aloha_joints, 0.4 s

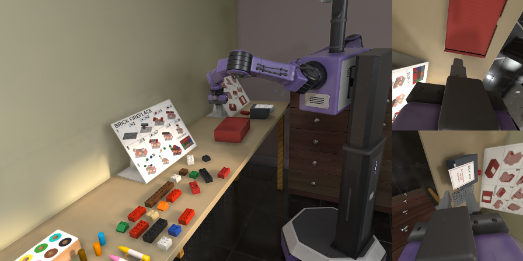R joints 131 70 40 134 -99 -54 -30, 478 -207 170, 52 24 -82, 74 34 57, 36. L joints 135 59 34 104 -46 -75 -14, 501 315 164, 6 -13 -99, -91 -42 0, 0. Torso joints 739. Base. Camera -512 1307 624, 73 -58 -36, -65 -75 -10
[2.353, 1.026, 0.593, 1.822, -0.800, -1.311, -0.250, 0.00, 2.288, 1.216, 0.704, 2.332, -1.722, -0.938, -0.517, 0.38, 0.739, 0.000, 0.000, 0.000]

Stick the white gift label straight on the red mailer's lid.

[2.359, 1.033, 0.589, 1.826, -0.802, -1.314, -0.251, 0.00, 2.287, 1.210, 0.706, 2.332, -1.723, -0.937, -0.510, 0.38, 0.739, 0.000, 0.000, 0.001]
